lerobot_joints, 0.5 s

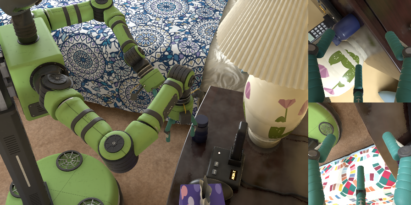R joints 75 79 -60 111 93 -105 161, 397 -391 108, 0 0 -100, 76 -65 0, 82. L joints 94 3 -106 96 -130 29 -38, 456 -242 74, 29 -76 -58, -20 54 -81, 87. Torso joints 551. Camera -26 -1067 969, 33 66 -68, 89 -45 0
{"right_j1.pos": 75.1, "right_j2.pos": 79.1, "right_j3.pos": -60.2, "right_j4.pos": 110.7, "right_j5.pos": 92.6, "right_j6.pos": -105.1, "right_j7.pos": 161.4, "right_grip.pos": 81, "left_j1.pos": 93.8, "left_j2.pos": 2.9, "left_j3.pos": -105.6, "left_j4.pos": 96.1, "left_j5.pos": -129.7, "left_j6.pos": 28.5, "left_j7.pos": -38.1, "left_grip.pos": 85, "t1.pos": 551.4}

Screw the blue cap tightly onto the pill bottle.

{"done": true}
